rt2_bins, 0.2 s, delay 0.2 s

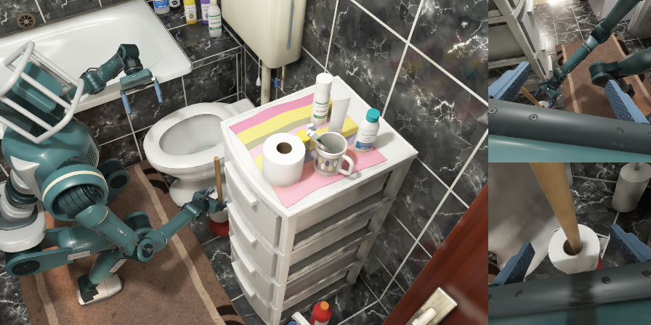R 535 -91 270, 68 44 -59, 54 -84 0, 110. L 366 77 762, -12 -86 -49, -93 27 -25, 110. Camera 147 -1082 1844, 29 55 -78, 88 -48 -1

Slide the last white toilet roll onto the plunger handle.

0 128 127 165 128 128 128 0 128 128 128 128 128 128 0
